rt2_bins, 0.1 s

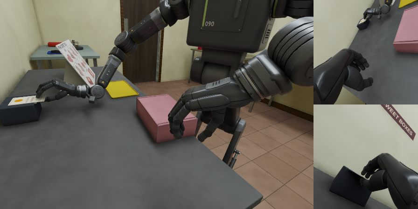R 566 -503 859, 85 -32 -42, 40 -15 91, 6, tips 16 36 124, 21 58 125, 4 56 125, -13 56 122, -27 59 109. L 442 134 948, 5 -13 -99, -35 93 -14, 30, tips 15 -24 124, 21 -70 125, 4 -69 125, -12 -70 122, -27 -72 109. Base. Camera 709 256 1143, -69 -58 -43, -66 75 5

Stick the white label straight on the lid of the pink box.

0 128 128 128 128 128 128 255 128 129 128 128 127 128 128 127 128 128 127 128 128 127 128 128 128 128 128 128 128 177 128 128 128 128 128 128 128 128 128 128 128 128 128 128 128 128 128 128
